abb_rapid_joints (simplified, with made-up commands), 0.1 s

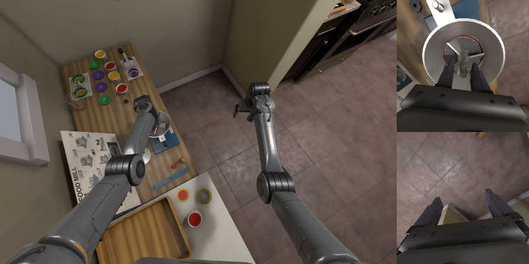R joints 32 -1 -1 63 -5 -95 7, 608 -220 270, 0 0 -100, 0 100 0, 94. L joints 39 -4 10 35 28 -70 147, 599 277 155, 0 0 -100, -1 -100 0, 36. Torso joints 729. Base. Camera 216 2 1013, 36 2 -93, 4 -100 0
T_ROB_R: MoveAbsJ [32.1,-1.3,-1.2,62.9,-4.8,-95.0,6.6], v10, fine, tool0;
T_ROB_R: g_MoveTo 94.0;
T_ROB_L: MoveAbsJ [38.6,-3.7,10.3,34.7,28.2,-70.2,146.9], v10, fine, tool0;
T_ROB_L: g_MoveTo 36.2;
Set_torso [729.1];
Set_base [0.0,0.0,0.0];

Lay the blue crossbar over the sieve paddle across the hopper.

T_ROB_R: MoveAbsJ [32.0,-1.3,-1.2,63.0,-4.8,-95.1,6.6], v10, fine, tool0;
T_ROB_L: MoveAbsJ [34.4,-3.0,4.0,48.3,33.4,-81.3,140.2], v600, fine, tool0;
